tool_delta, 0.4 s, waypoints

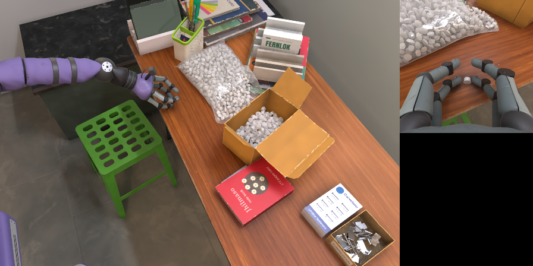R -104 888 737, 81 59 5, 6 0 -100, 18, tips 18 -17 146, 18 16 147, -18 18 147, -18 -17 147. Camera 917, -1 83 55, 100 1 0

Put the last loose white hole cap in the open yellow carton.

R498501502500500500484t500508500i500490500m500492500r500508500
